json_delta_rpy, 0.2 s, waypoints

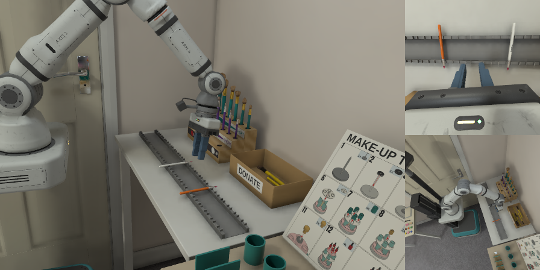R 563 -108 89, -18 -11 -98, -21 97 -7, 26. Camera 259 -1057 522, 29 89 -35, 95 -30 4

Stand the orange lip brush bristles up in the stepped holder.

{"arm": {"position": {"x": -6.1, "y": -43.6, "z": -6.7}, "rotation": {"roll": -0.9, "pitch": 10.0, "yaw": -2.6}}}
